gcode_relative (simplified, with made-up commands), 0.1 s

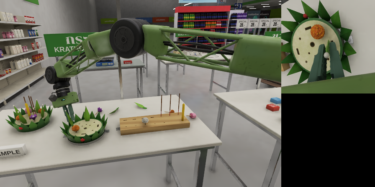R 1041 274 77, -44 13 -89, 65 73 -22, 9. Base. Camera 328 597 490, 60 -71 -36, -77 -63 -3

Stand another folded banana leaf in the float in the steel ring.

G91 G1 X0.2 Y0.6 Z-0.5 A0.0 B0.0 C0.0 S9.0
